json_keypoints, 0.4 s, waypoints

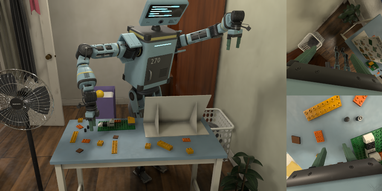R 194 -669 76, 0 0 -100, -73 68 0, 52. L 530 281 513, 0 0 -100, 0 -100 0, 110. Base. Camera 1421 -1270 828, -71 59 -38, 64 77 0
{"right": {"points": [194.0, -669.7, 195.7, 220.2, -694.1, 75.6, 167.7, -644.9, 75.7]}, "left": {"points": [529.7, 281.7, 632.8, 529.7, 216.4, 512.9, 529.9, 346.4, 512.6]}, "base": [0.0, 0.0, 0.000]}

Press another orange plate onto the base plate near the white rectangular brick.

{"right": {"points": [208.6, -726.1, 169.5, 234.4, -752.2, 49.7, 184.1, -700.8, 49.3]}, "left": {"points": [530.0, 281.5, 632.5, 529.9, 216.3, 512.6, 530.1, 346.3, 512.4]}, "base": [-0.1, 0.1, 0.000]}
